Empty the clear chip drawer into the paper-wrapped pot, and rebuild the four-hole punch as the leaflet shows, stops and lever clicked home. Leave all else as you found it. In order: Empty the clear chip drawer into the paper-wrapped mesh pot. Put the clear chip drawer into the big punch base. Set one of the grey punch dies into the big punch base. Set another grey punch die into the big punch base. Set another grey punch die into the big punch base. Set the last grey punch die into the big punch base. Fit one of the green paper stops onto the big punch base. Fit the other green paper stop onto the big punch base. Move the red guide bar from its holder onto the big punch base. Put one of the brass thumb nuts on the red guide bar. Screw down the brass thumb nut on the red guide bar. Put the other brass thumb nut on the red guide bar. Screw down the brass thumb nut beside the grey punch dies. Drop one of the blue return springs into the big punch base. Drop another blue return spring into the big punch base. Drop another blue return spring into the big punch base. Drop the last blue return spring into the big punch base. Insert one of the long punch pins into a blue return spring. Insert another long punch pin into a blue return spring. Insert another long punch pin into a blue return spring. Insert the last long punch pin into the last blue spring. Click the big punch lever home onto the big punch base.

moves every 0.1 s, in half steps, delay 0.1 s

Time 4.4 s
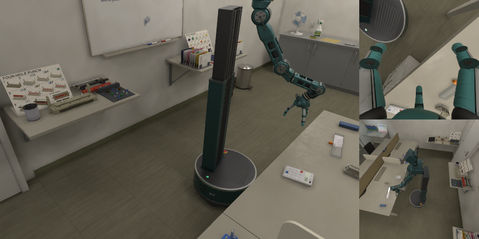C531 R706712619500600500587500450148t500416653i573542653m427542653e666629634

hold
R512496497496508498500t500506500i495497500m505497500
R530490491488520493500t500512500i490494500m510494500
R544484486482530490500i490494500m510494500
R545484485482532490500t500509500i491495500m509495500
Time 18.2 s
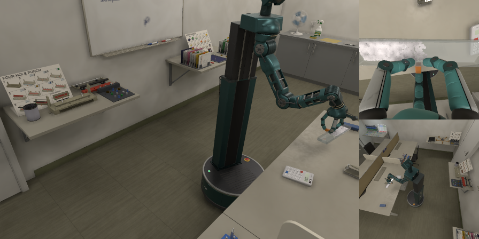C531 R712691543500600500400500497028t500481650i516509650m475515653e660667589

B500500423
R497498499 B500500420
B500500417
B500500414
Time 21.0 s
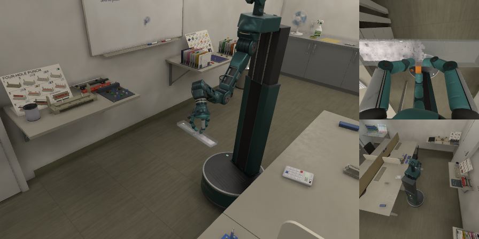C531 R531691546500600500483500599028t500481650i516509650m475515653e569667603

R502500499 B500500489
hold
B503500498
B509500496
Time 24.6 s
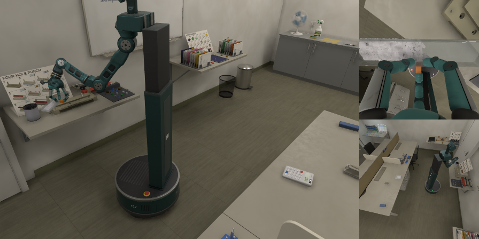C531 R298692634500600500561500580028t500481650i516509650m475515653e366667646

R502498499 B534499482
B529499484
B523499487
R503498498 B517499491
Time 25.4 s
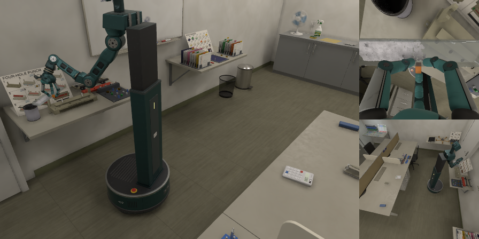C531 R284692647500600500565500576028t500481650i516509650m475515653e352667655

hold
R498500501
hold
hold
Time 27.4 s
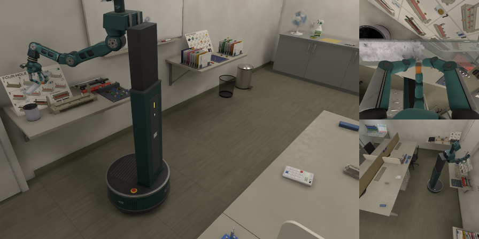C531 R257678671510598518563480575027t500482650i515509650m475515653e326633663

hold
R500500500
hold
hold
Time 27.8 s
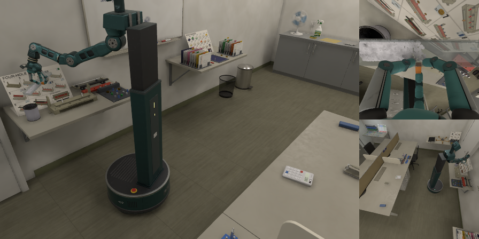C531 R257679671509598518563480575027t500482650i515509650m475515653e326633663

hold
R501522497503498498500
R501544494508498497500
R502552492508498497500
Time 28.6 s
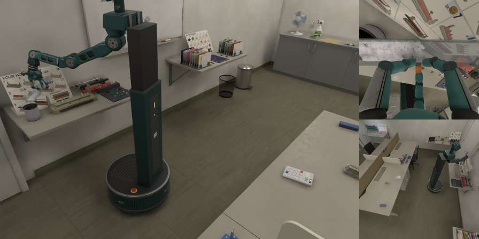C531 R257691670511596527560472575027t500482650i515509650m475515653e326635659

R493516493516496499500
R492506491518494498500
R492496491518492498500
R489490490519492500500
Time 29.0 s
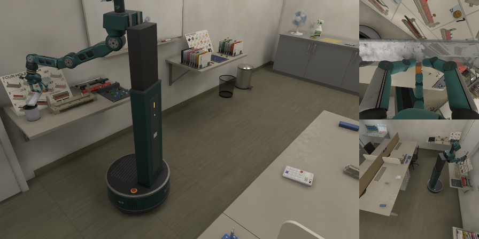C531 R255693668511591540556461573027t500482650i515509650m475515653e325632655

R489486490519490500500
R489486490519488500500
R488486489518486503500
R485486488518484503500
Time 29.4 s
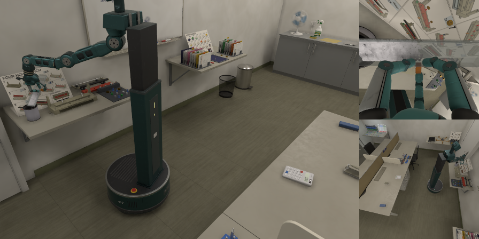C531 R253690667507586551551453572027t500482650i515509650m475515653e324630650

R485486488518484503500
R485484488520482502500
R487486487520482502500
R486488485518480503500
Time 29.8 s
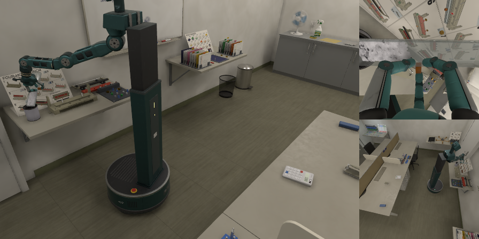C531 R249687664497577564542443571026t500482650i515509650m475515653e324629645

R486488485518478503500
R485490484519476504500
R485490484519476504500
R486490483519476504500
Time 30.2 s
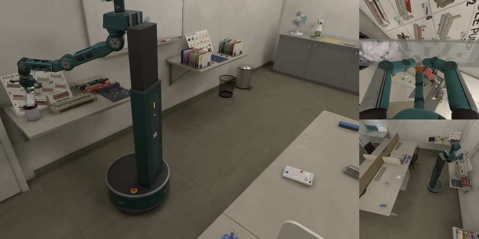C531 R246684661484568572531435569026t500482650i515509650m475515653e326633641

R488490481519478504500
R490492478520476506500
R492494477521476508500
R496494474523476509500
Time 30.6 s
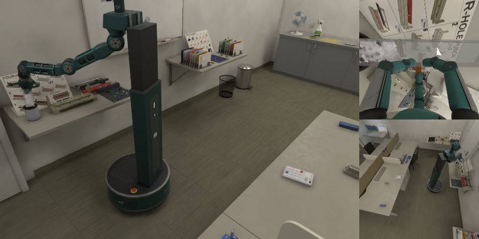C531 R243683657471558576524427564026t500482650i515509650m475515653e329639636

R498494475524476511500
R502496473525474513500
R504498473524474515500
R509500473522474517500
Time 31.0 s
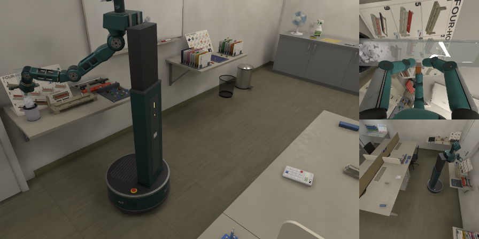C531 R243681652452541578520419555026t500482650i515509650m475515653e337650633

R513504475523472518500
R514506477522472519500
R517508478520474520500
R519508478520474523500
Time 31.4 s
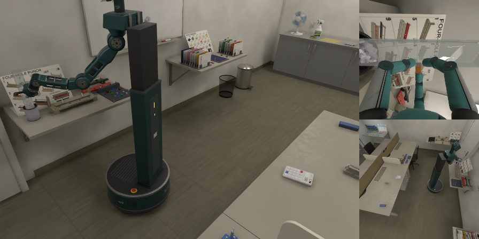C531 R245682647434522571521414546026t500482650i515509650m475515653e349663633

R521508482520472523500
R524506485518472524500
R526504488516474525500
R527504490516474525500
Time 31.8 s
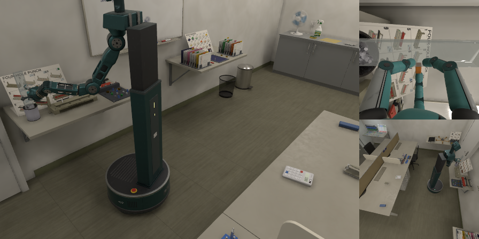C531 R249683643419501559528413540026t500482650i515509650m475515653e363673637

R526506493514472526500
R528508496513472527500
R529510498513474527500
R529510501511474529500
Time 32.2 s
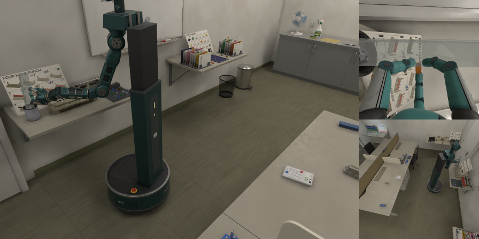C531 R255683641411478539538415538026t500482650i515509650m475515653e376679642

R528512503509474530500
R528514506509474530500
R526518507509474530500
R527520509508474531500
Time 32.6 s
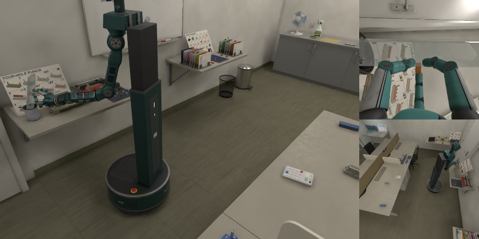C531 R260686642411460523546421540026t500482650i515509650m475515653e383681647

R525518510505478530500
R516510506503486519500
hold
R500496500499498503500
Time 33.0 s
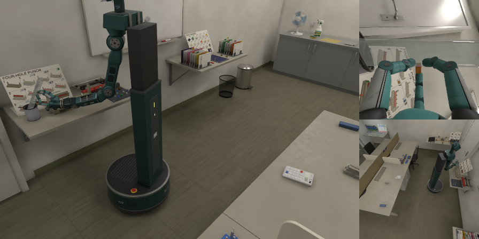C531 R264688643416447512552427543026t500482650i515509650m475515653e383681648

R500498500
hold
hold
hold
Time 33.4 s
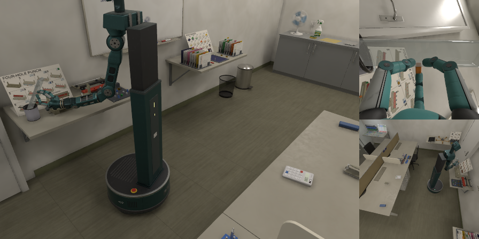C531 R264688643416447512553427544026t500482650i515509650m475515653e383681648

hold
R504482510485504498500
R507468522472510497500
R509464530463512495500
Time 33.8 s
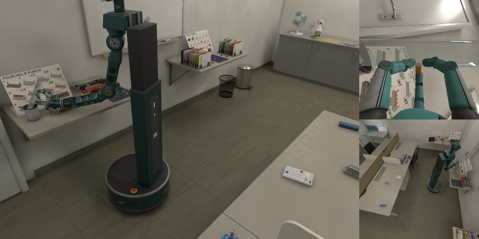C531 R265684646416450522553432550026t500482650i515509650m475515653e385682648

R509472530461512494500
R509478530461510494500
R510486531462510493500t500505498i490494495m519489492
R512490533462510493500t500507497i488493493m521488490
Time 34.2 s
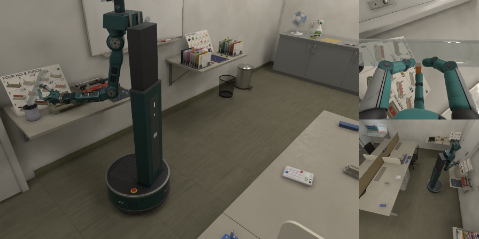C531 R266681651416461538554443562026t500482650i515509650m475515653e389683648

R513492532461510491500i487493493m522487490
R515496531463510490500
R516500528463510490500
R517504530463510490500
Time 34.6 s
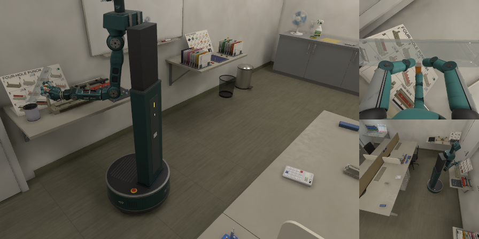C531 R269680658417479552556458571026t500482650i515509650m475515653e392683649

R518506529463510490500
R519508526463510490500
R519508526463512490500
R521512525462510489500
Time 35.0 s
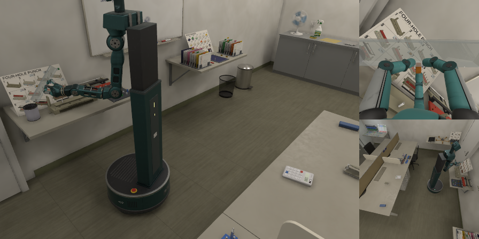C531 R273683664421501561559474577026t500482650i515509650m475515653e395683649

R522514524464510488500
R525518520464510488500
R526518519464512488500
R526520519464512488500
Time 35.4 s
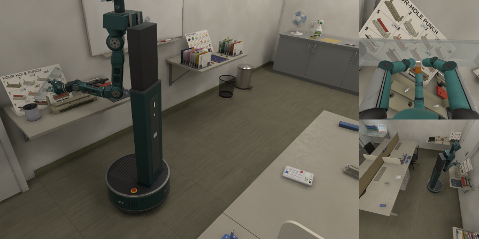C531 R278687668426524563563489577026t500482650i515509650m475515653e396684650

R528520518465510487500
R529522515465510487500
R532522513465512487500
R533524510464512485500
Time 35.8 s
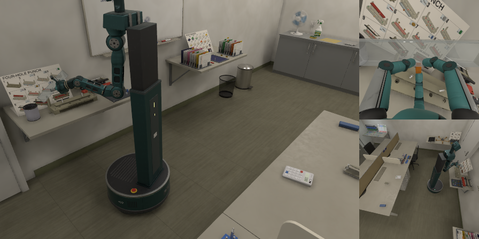C531 R285693671436549559569503573026t500482650i515509650m475515653e398684650

R533524510464512485500
R534524509464512485500
R536526508466512484500
R538526504468514483500t500505497i490494494m519489491
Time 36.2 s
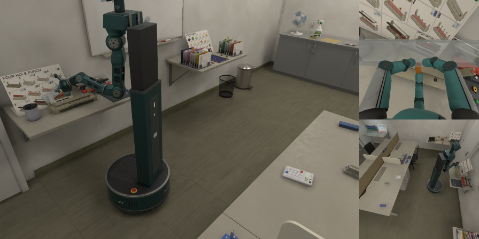C531 R293699673447569549575512565026t500482650i515509650m475515653e398684651

R540526503467514481500t500503499i493496496m516491493
R540526503467514481500
R540526503467514481500
R540526500469514482500
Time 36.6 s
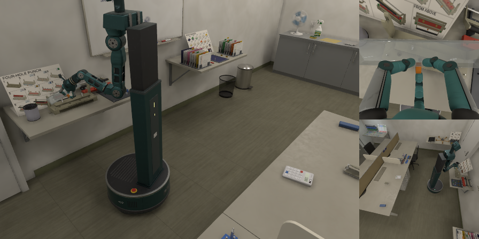C531 R302705673462585535583516553027t500481650i515509650m474515653e398684651

R542526499468514480500
R544528498470514479500
R541528497470514479500
R543532496471514476500
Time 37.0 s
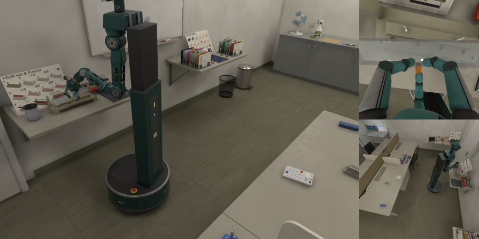C531 R311711672478596518590513542027t500481650i515509650m474515653e398684652

R541532497472514475500
R538536497473514472500
R534540497473512472500
R525548498479510475500
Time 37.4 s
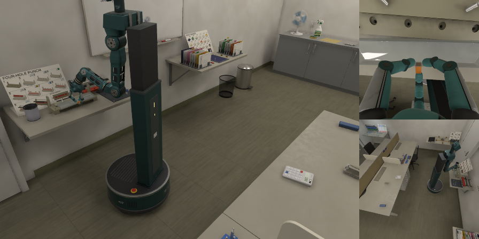C531 R318717671495600502594504533027t500481650i515509650m474515653e396684653

R514554500484506479500
R504554502
R496544505t500505498i492495496m517490493
R496528505502500499500t500506497i490494494m519489491
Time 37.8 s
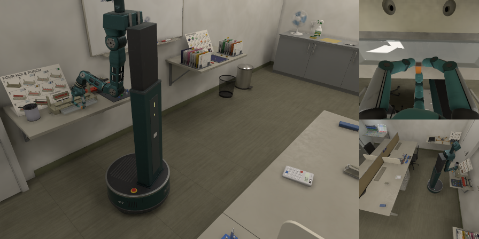C531 R320728671504600495595497530027t500481650i515509650m474515653e394683654

Rt500507497i489494494m520488491
hold
R500500500
hold
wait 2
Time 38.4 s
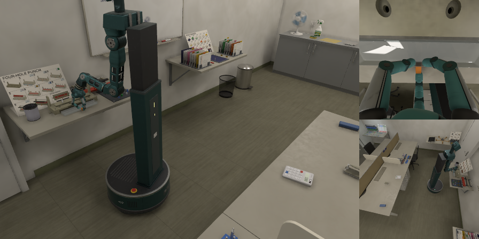C531 R320730671505600496595497530027t500482650i515509650m475515653e394683654

R498500501498500501500
R493500504
R491500508499500503500
R491498508499500503500
R493500507
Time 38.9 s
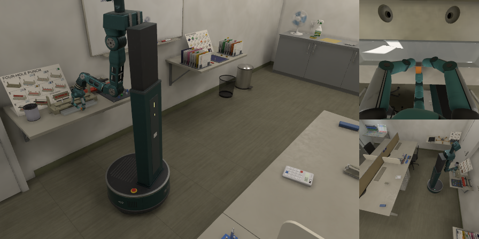C531 R318729673503600495595498530027t500482650i515509650m475515653e393683655

R491500508
R491500508
R491498508
R491498508
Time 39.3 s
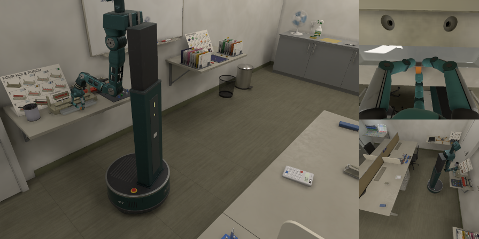C531 R317730674503600495595498530027t500482650i515509650m475515653e391683656

R491500508
R492500510
R492500510
R491498508
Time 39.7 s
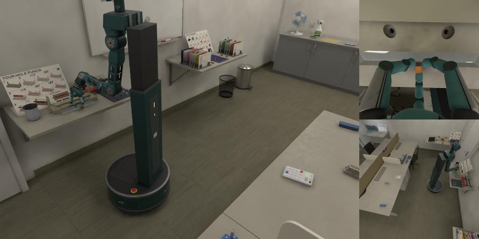C531 R315730676503600495595498530027t500482650i515509650m475515653e389682657

R491500508
R494500506
hold
hold
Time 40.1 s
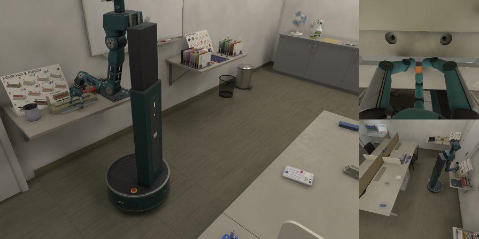C531 R314730677503600495595498530027t500482650i515509650m475515653e387682658

hold
Rt500505498i491495495m518489492
R501500497t500498500i499499499m511494496
R502502496t500491502i508504502m502499499
R504502495t500488502i511506502m499500499
R505500497t500488502i512507502
R503496498t500492502i510506502
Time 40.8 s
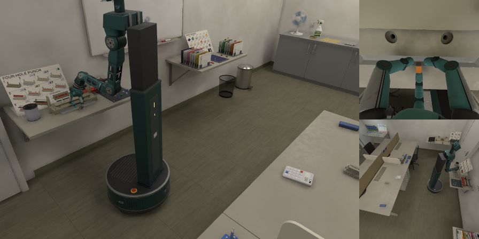C531 R314730676503600495595499530041t500471652i524514652m474515652e388682657

R502480499t500498501i504502501
R503464493t500501500i500500501
R510468475503502501500i498499500
R518484453505502504500
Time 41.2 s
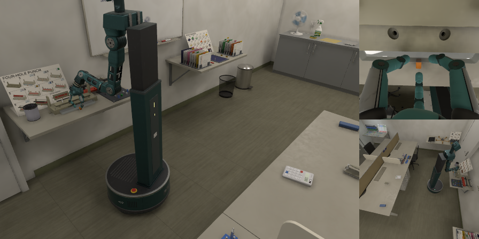C531 R315724674503600495596499529045t500469653i527516653m474515652e389682656

R522498438507502503500
R522504438507502503500
R516520454504502502500
R508534476502500503500
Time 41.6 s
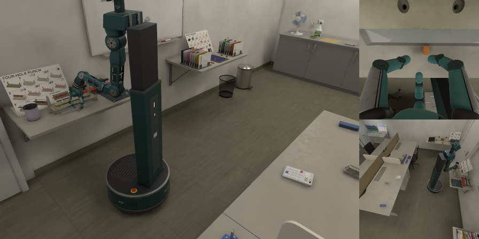C531 R319725664501600500596499528045t500469652i527515653m474515652e398684652

R494534499
R484524512
R475510521
R475502523
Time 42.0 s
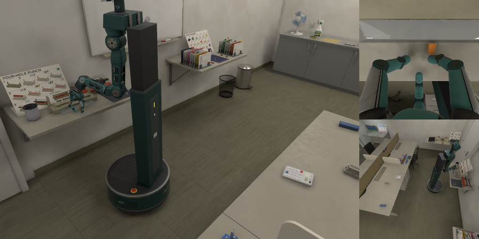C531 R317731664500600500596500528043t500469652i524514652m474515652e397684652

R471500528
R472502527
R480500520
R490500511
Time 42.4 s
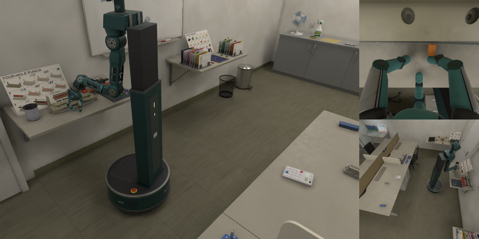C531 R312731669500600500596500528044t500469652i526515652m474515652e391683654

R496498505500500500500
R498500501
R498500501
hold
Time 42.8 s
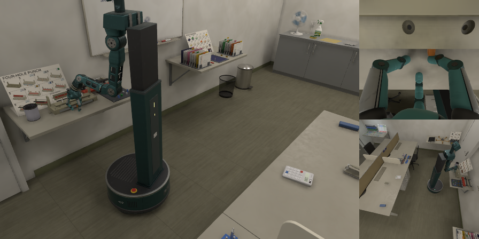C531 R311731670500600500596500528044t500469652i526515653m474515652e390683654

hold
hold
hold
R502496496
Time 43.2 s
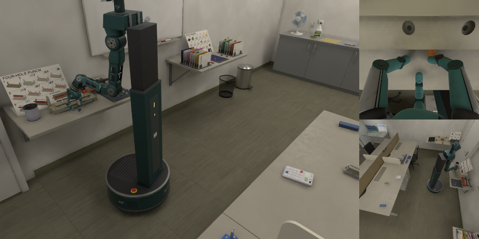C531 R311730670500600500596500528044t500469652i526515653m474515652e390683654

R507490496
R512476500500502500500
R519464511500506500500
R537466536500510500500
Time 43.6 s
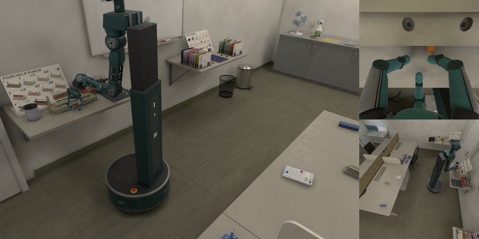C531 R314726670500600500596500527044t500469652i526515653m474515652e392683654

R560480557500516500500
R576490570500520500500
R581492574500522500500
R582492576499522498500
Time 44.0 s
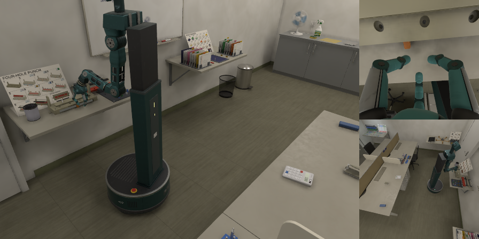C531 R325723681499600500599501516044t500469652i526515653m474515652e399684653

R582492576501522497500t500503500i497499500m502499500
R582492576502522499500t500508500i496497500m506496500
R582492576502522499500t500510500m508495500
R583492578501522497500t500505500i495497500m504498500
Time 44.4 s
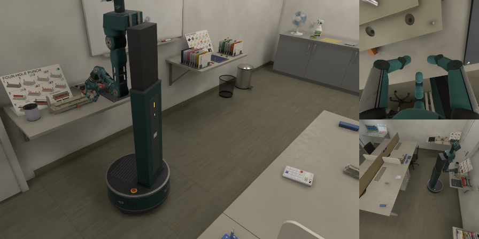C531 R344721699499600500600501498034t500476652i523513653m478513652e403684651

R582492576501520497500t500504500i495497500m504498500
R580492577502520499500
R580492577502522499500t500504499i496498498m505497499
R578492574501522497500t500501500i499499500m501499500
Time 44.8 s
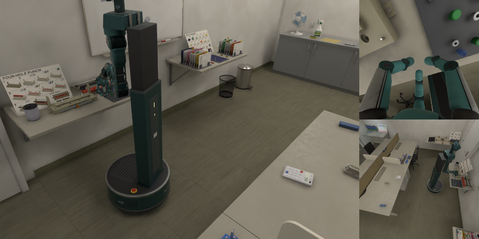C531 R359720712499600500599501485026t500480652i519511653m481511652e402684654

R572496568501518497500
R548510545502512499500i500500501
R525522524502508499500t500499500
R509520506
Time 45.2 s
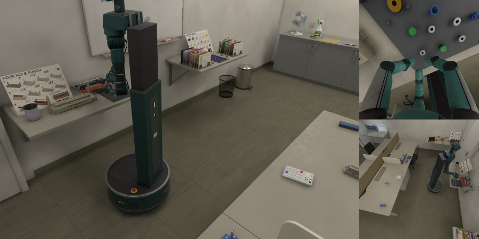C531 R371720724499600500597501474024t500480652i518510653m483510652e402684658

hold
R500502500
R498500501500500500500
hold
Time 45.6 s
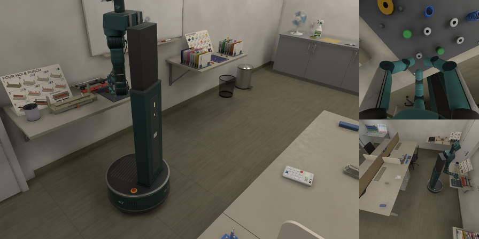C531 R372722724500600500596500473024t500480652i518510653m483510652e402684658

R500500500
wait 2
R500514500
R499530498
R499536498
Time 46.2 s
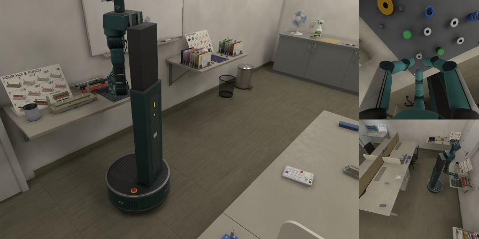C531 R372724725500600500596500473024t500480652i518510653m483510652e402684657

R499532498
R500520500
hold
R500500500
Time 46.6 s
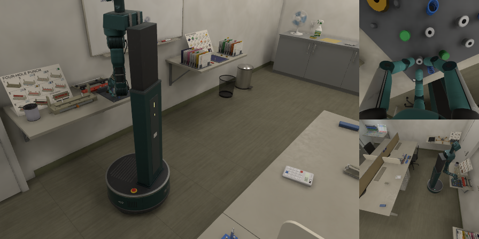C531 R372729724500600500596500473024t500480652i518510653m483510652e402684656

Rt500502500i497498500m502499500
Rt500505500i495497500m504498500
hold
Rt500505500i496498500m504498500
